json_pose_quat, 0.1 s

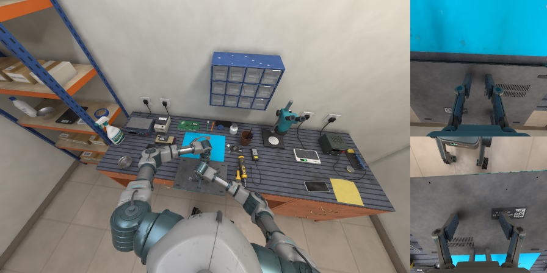R 359 142 790, 6 1 -100, -16 99 0, 82. L 481 161 795, -6 0 -100, 17 -99 -1, 29. Base. Camera 62 26 1734, 56 18 -81, 31 -95 0
{"right": {"position": [0.359, 0.142, 0.790], "rotation": [0.030, -0.080, 0.996, 0.003], "gripper": 0.082}, "left": {"position": [0.481, 0.161, 0.795], "rotation": [0.003, -0.996, -0.084, 0.028], "gripper": 0.029}, "base": [0.000, 0.000, 0.000]}

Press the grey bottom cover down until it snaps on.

{"right": {"position": [0.359, 0.142, 0.784]}, "left": {"position": [0.480, 0.160, 0.789]}}
